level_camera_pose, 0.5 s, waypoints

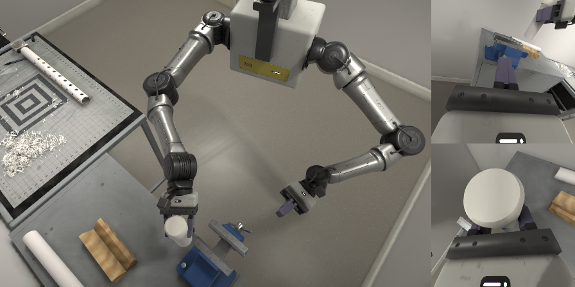R -131 735 166, -3 51 -86, -100 0 4, 48. L 170 836 243, -76 -6 -65, -62 -22 75, 0. Base. Camera 978, -4 86 51, 100 4 0
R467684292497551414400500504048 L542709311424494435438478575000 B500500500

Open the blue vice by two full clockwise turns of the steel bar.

R467683292497551414400500504038 L521725320434501425425505566001
